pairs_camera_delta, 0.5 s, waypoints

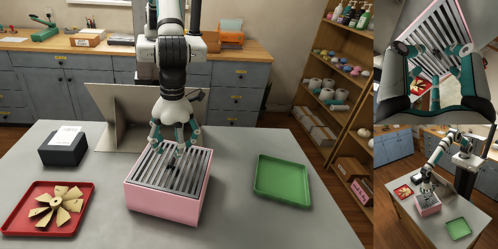R -39 52 650, -3 83 56, -25 53 -81, 71, tips 0 -47 147, 40 -13 147, 25 34 146, -25 34 147, -40 -13 147. Base. Camera 599, 5 -83 -56

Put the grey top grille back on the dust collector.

position x=-1 y=-54 z=-13 rotation rx=+0.4 ry=-0.7 rz=+1.0 grip=+20 thumb thumb_x=+0 thumb_y=-8 thumb_z=+0 index index_x=+10 index_y=-3 index_z=+0 middle middle_x=+6 middle_y=+9 middle_z=+0 ring ring_x=-7 ring_y=+9 ring_z=+0 little little_x=-10 little_y=-3 little_z=+0 | base forward=+0 left=+0 turn_left=+0.0
